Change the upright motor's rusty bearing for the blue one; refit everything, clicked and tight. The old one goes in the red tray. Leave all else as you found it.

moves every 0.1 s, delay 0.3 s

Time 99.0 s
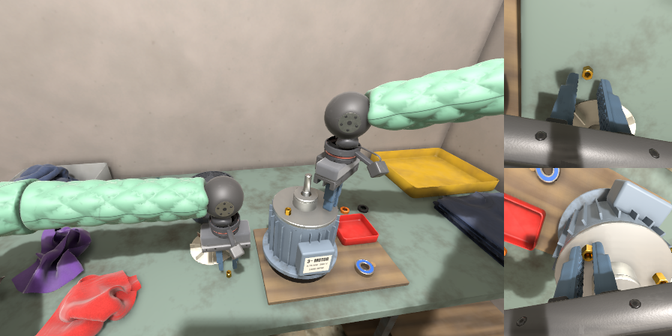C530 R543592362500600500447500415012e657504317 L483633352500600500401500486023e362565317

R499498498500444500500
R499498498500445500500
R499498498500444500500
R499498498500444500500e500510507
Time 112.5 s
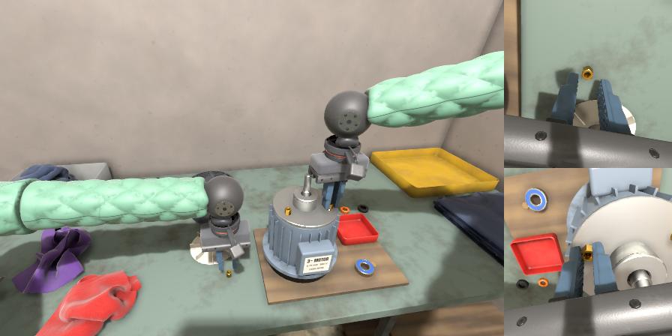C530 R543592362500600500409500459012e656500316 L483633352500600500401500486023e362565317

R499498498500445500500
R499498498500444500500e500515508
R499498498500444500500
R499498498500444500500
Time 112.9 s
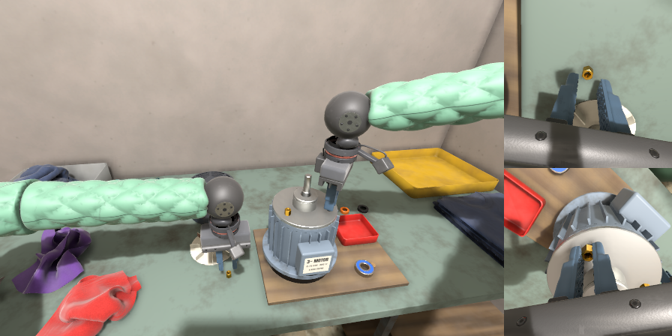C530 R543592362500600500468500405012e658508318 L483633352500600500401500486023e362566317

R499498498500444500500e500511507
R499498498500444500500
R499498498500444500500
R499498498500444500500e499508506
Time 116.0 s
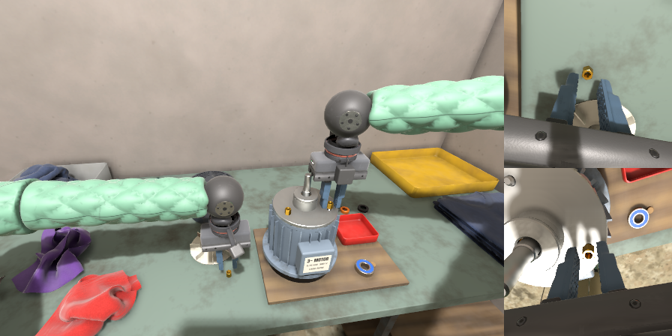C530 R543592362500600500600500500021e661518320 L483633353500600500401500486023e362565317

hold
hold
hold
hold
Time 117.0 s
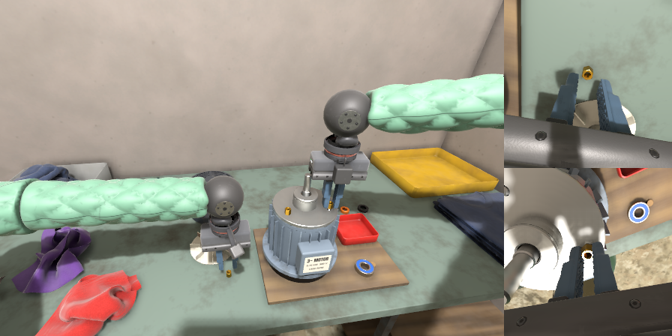C530 R543591362501600499600499498012e660517321 L483633353500600500401500486023e362565317

R499498498500486500500
R499497498
R499496499
hold
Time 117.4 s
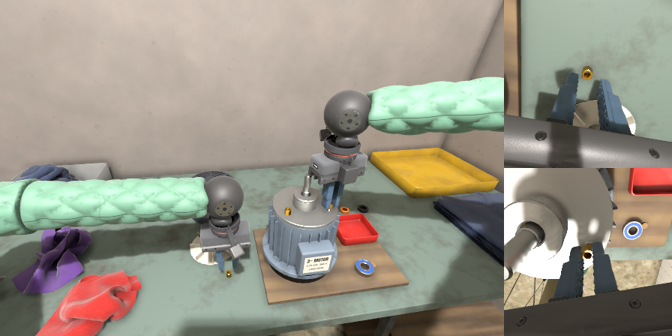C530 R543592362500600500592500539012e661520321 L483633353500600500401500486023e362566317

hold
R500498498
hold
hold
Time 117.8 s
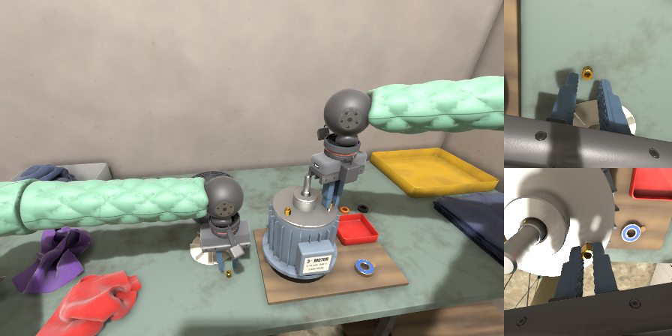C530 R543591362500600500591500540012e661519321 L483633353500600500401500486023e362566317

hold
R499488498 L499485499
R499477499 L499470499
R500468500501502500500 L500455498501501500500e501476502
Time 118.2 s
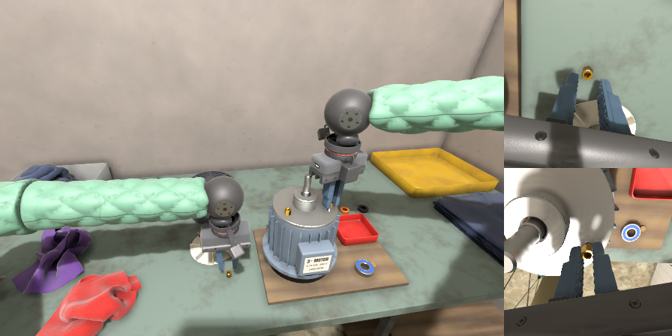C530 R543591362500600500592500540012e661520321 L483633353500600500401500486023e362566317

R501468501500506500500 L501448498500503500500e502470501
R504474508500519500500 L502443499500508500500
R507485517500533500500 L504444500500514500500
R509492524500545500500 L508445501500524500500
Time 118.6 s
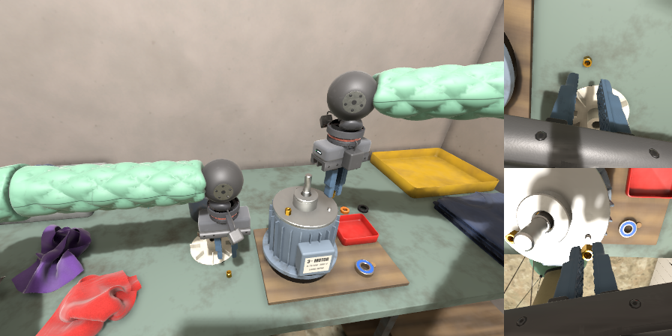C530 R544580362500600500593500537012e662517319 L483616352500600500401500488023e362555317

R511496527500553500500e496493503 L510446501500535500500
R512499527500554499500e496493504 L512454501500545500500
R512501527500555499500 L515461501500552500500
R511501527501555500500 L516472500500554500500
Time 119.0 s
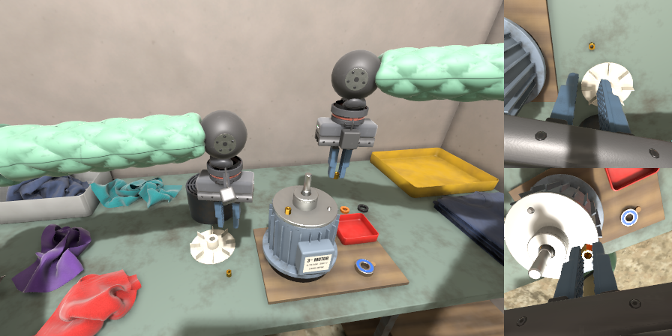C530 R547576371500600499599500486012e661514318 L485596353500600500401500515023e364546318

R511500528501557500500 L516478501500555500500
R512502527501555499500 L515485501500554500500e520505512
R512504528500555499500 L515489501500554500500e519504511
R511507527500555500500 L515493501501554500500
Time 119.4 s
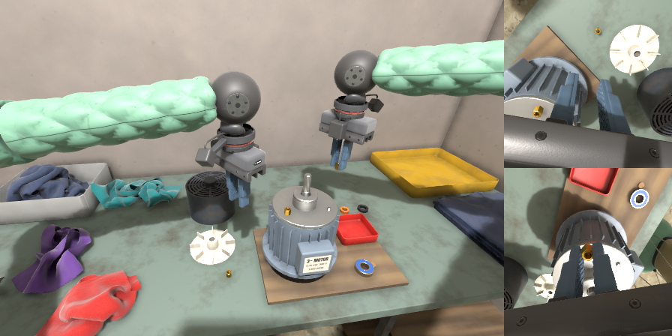C530 R552577383499600500557500418012e660511317 L492581354500600500438500579023e370541321

R511511527501555500500e488489510 L515496501501554500500
R512516528501556500500 L517496501500556500500
R512523528501556500500 L516496501500555500500
R511532526500553500500 L516497501500555500500
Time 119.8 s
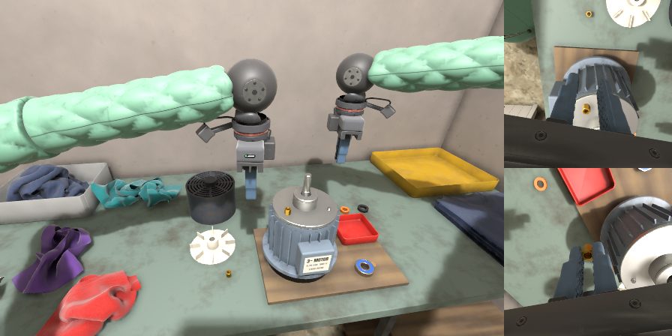C530 R558581397500600499470500405012e655504319 L499577355500600500523500597023e379543326

R510540524500550500500 L515497501500556500500e518509509
R508547519501540500500 L515498501500555500500e520508509
R506551514501530500500 L516497501501555500500e518508508
R504552508501519500500 L516498500501553499500e517497506
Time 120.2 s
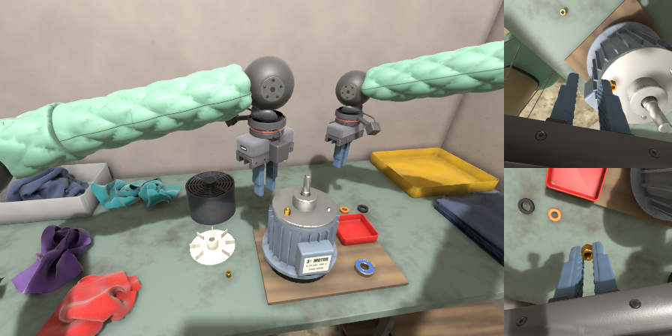C530 R563595409500600499412499453012e649500324 L506577356500600499587501550023e386547330

R502552503500511500500 L515498500500552499500e513482503
R501551500501505500500 L514500500500552500500e511473501
R500553499 L514502501500551500500e514484503
R499545499 L511504501500541500500
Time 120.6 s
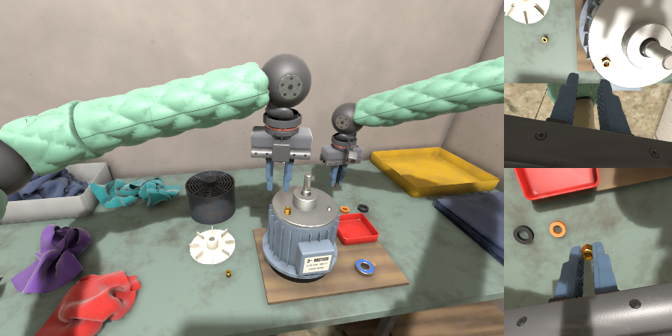C530 R565617413500600499401500484012e644503332 L513576357500600500597500474023e392544332

R499534499500500500500 L508507500500528499500
R499520499 L503505499500513499500
R499511498500500500511
R500503497
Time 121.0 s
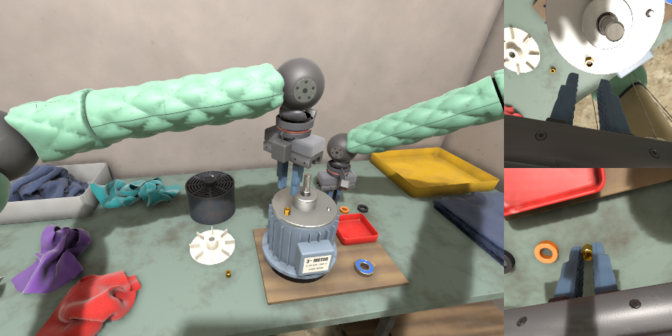C530 R564637414500600500401500486012e639509340 L518579358500600500565500424023e396541333

L500498498501500500500
hold
L500498499500500500500
R499491499 L499498499
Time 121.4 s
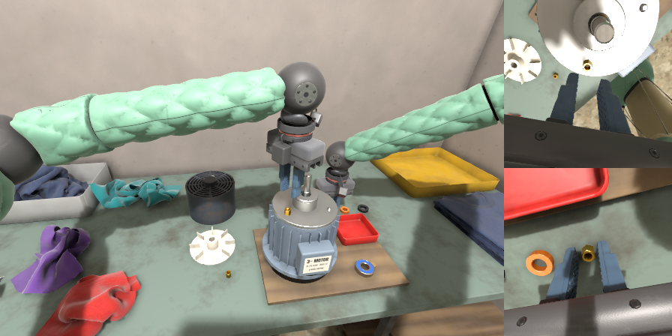C530 R565641413500600500401500486023e639510342 L518579358500600500562500421023e396542333

R499482499
R499478498
R500480498
R500487499
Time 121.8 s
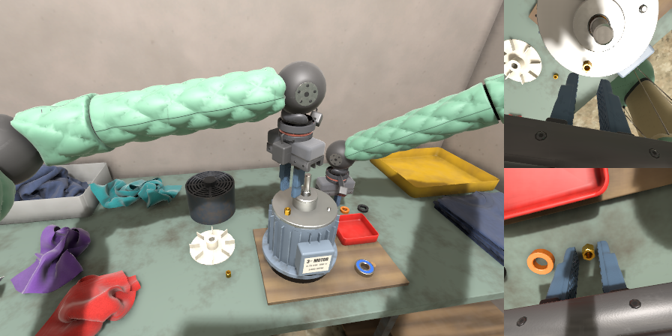C530 R565639413500600500401500486023e639510341 L518579358500600500562500421023e396542333

R500495499
hold
hold
hold
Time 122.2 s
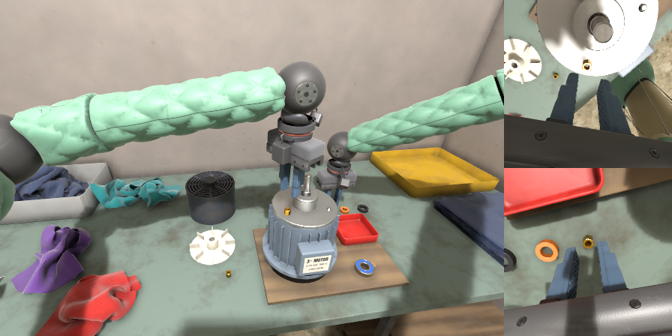C530 R565633414500600500401500486023e641508339 L518579358500600500562500421023e396542333

R500497498
hold
R500497499
R500497499 L499498498
hold
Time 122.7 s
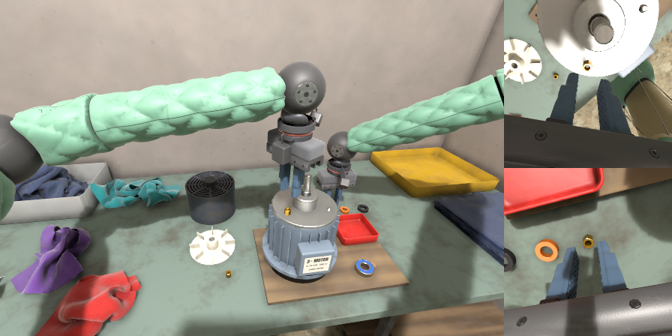C530 R565633413500600500401500486023e641508338 L518579358500600500562500421023e396542333

hold
hold
L500512499
L499525499500499500500
L499530499
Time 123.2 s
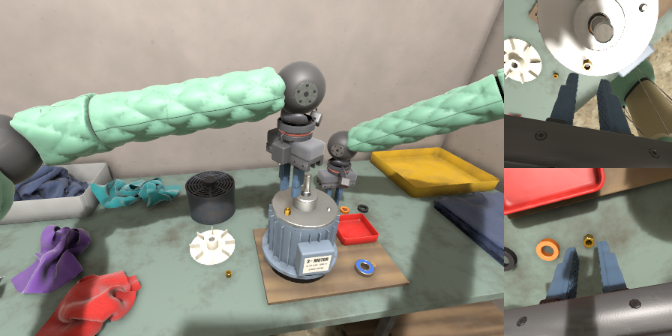C530 R565633414500600500401500486023e641508338 L518579358500600500562500421023e396542333

L499527499e502516502
L499518498
R500498498 L499508498
L500502498
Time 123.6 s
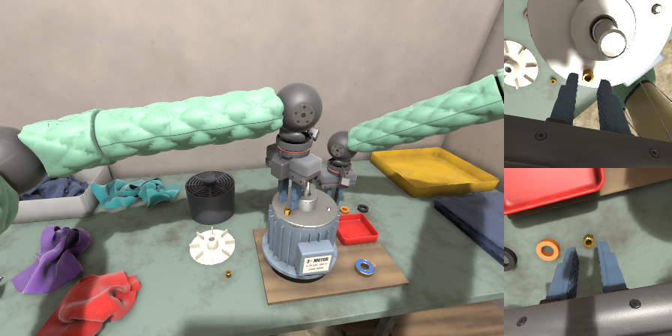C530 R565633414500600500401500486023e641508338 L518591358500600500563500422023e395548333

hold
L500498499500500500477
hold
hold
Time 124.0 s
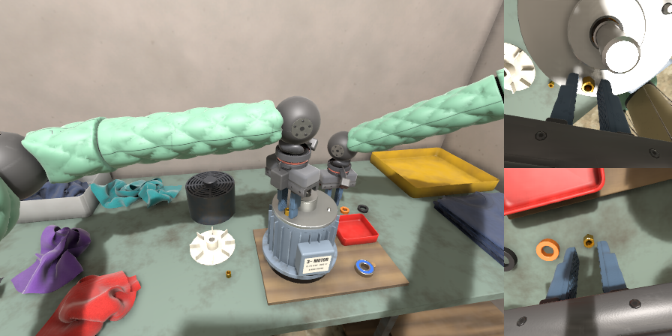C530 R565633413500600500401500486023e641508338 L518593358500600500563500422023e395550334

hold
hold
hold
hold
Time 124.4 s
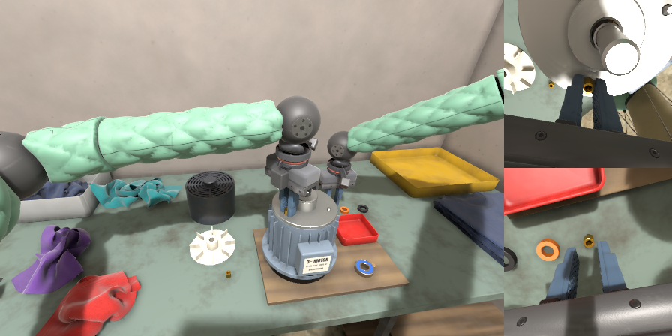C530 R565633413500600500401500486023e641508338 L518593358500600500563500422012e395550333

hold
L499498498500477500500
L499498498500454500500
L499498498500444500500e501495500
L499498498500444500500
L499498498500444500500
L499498498500444500500
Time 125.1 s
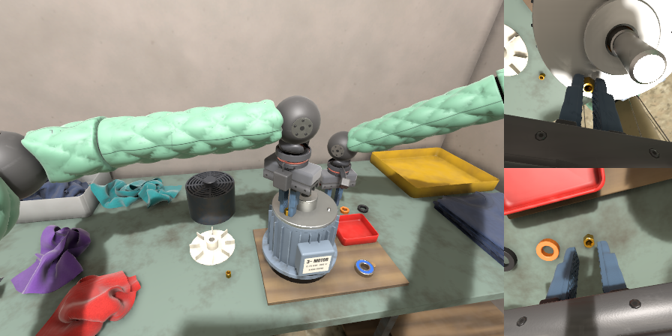C530 R565633413500600500401500486023e641508338 L518593358500600500589500455012e395548333

L499498498500445500500e502493500
L500498498500444500500
L500498498500443501500
L500498498500444501500e505494501
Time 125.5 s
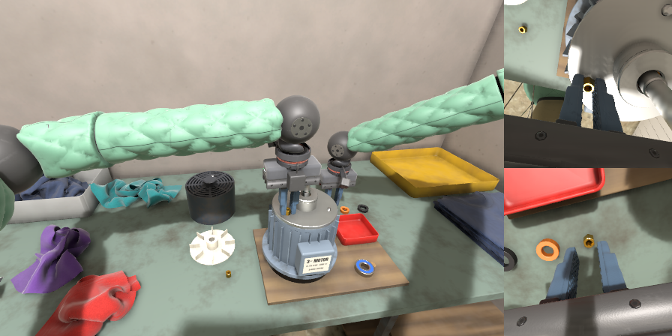C530 R565633413500600500401500486023e641508338 L518593358500600500594500535012e395545333

L500498498500444500500
L500498498500443500500e503492500
L499498498500444500500
L500498498500445500500
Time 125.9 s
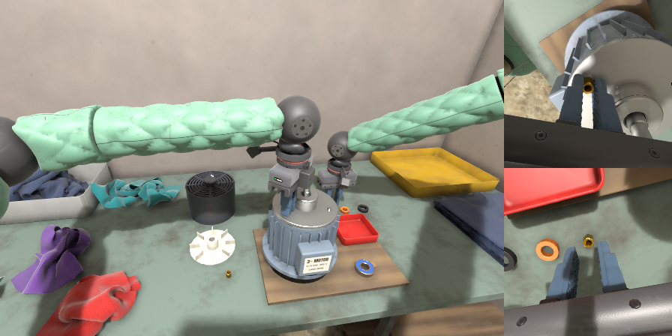C530 R565633413500600500401500486023e641508338 L518593358500600500538500592012e395541332

L500498498500445500500e504493500
L500498498500444500500
L500498498500444500500e503489499
L500498498500445500500
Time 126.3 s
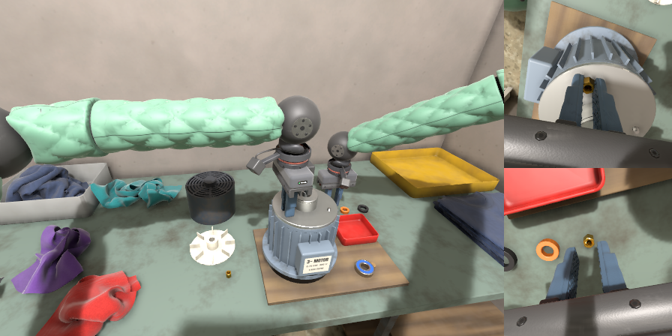C530 R565633413500600500401500486023e641508338 L518593358500600500458500591012e395536332

L500498498500444500500
L499498498500444500500e504490499
L499498499500444500500
L499498499500443500500
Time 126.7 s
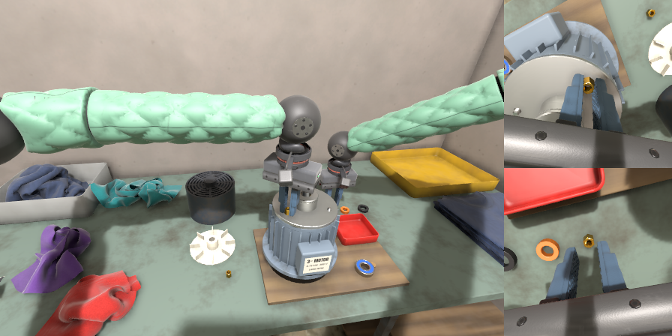C530 R565633413500600500401500486023e641508338 L518593358500600500409500541012e395531331

L499498498500443500500e506488499
L499498498500444500500
L499498498500449500500e506486498
L499498498500455500510
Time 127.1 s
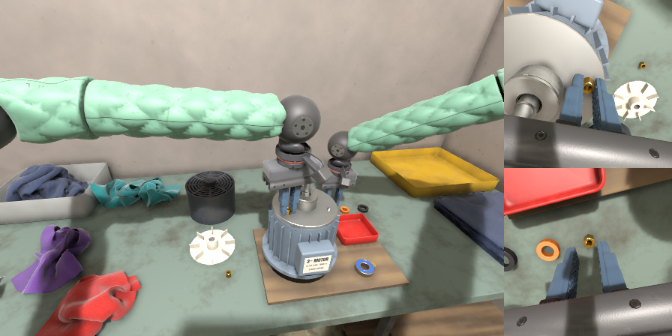C530 R565633414500600500401500486023e641508338 L518593358500600500413500451012e396524329

L499498498500472500509
L499498499500490500500
hold
hold
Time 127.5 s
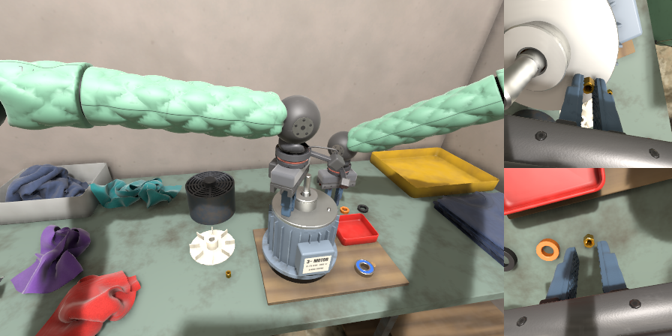C530 R565633414500600500401500486023e641508338 L518593358500600500465500406022e397518328

hold
hold
hold
hold
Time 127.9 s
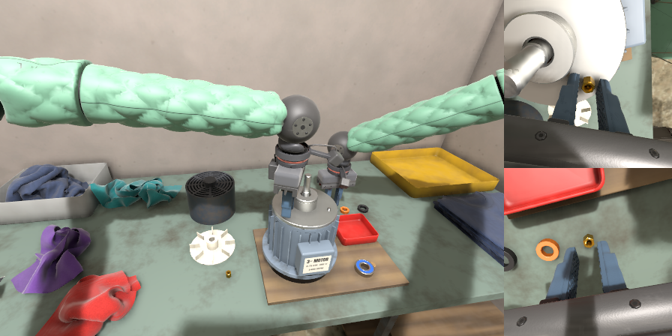C530 R565633414500600500401500486023e641508338 L518593358500600500468500405021e397518328

L499499498500522500500
L499499498500545500500e501519506
L499499499500555500500
L500498499500556500500
L500499498500556500500e501520506
L500499498500556500500
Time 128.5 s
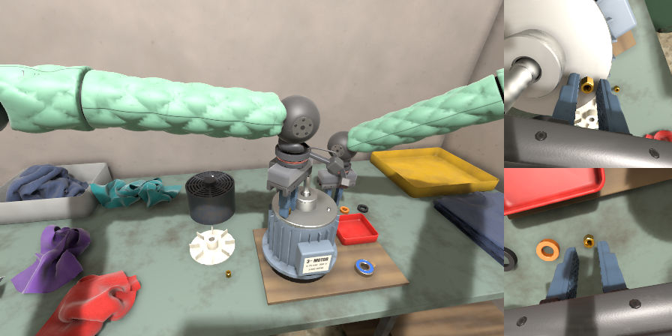C530 R565633414500600500401500486023e641508338 L518593358500600500425500434021e396522329

L500498498501556500500
L499499499500556500500e502519505
L499498499500556500500
L499498499500556500500
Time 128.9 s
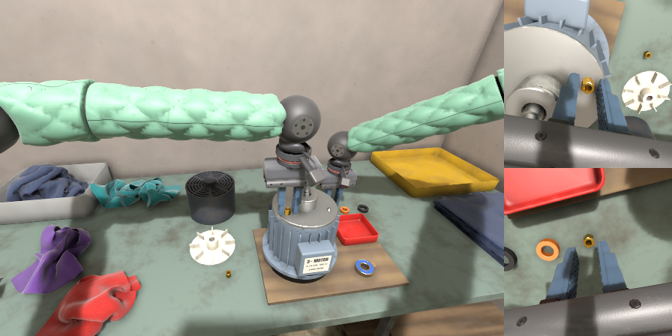C530 R565633414500600500401500486023e641508338 L518593358500600500401500510021e395530331

L499499498500555500500e503516504
L500499498500555500500
L500499498500556500500
L500499498500555500500e502514503
